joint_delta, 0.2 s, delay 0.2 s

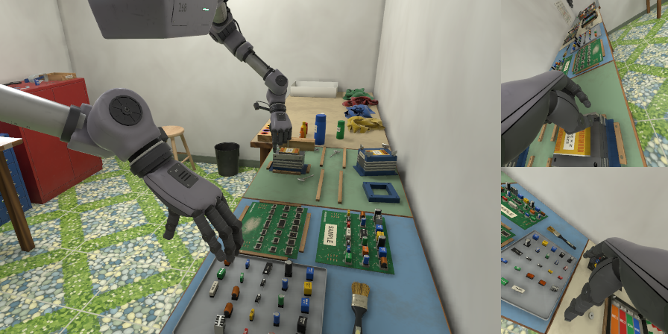R joints -66 53 136 -17 -39 66, 219 -351 1000, 0 0 -100, 100 0 0, 96, tips 15 -12 123, 26 105 124, 5 106 125, -16 106 122, -40 102 103. L joints -44 62 103 107 -41 -92, 187 420 876, -1 -7 -100, -37 93 -6, 6, tips 16 -31 124, 22 -60 125, 5 -43 74, -11 -40 66, -27 -38 59. Torso joints 618. Base. Camera 419 -754 1316, -25 88 -40, 96 27 -2

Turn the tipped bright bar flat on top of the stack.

R501499500501500498500t500500500 L530453472466466490503t499502501i500497500m500500501r500499500l500501500 B500500500
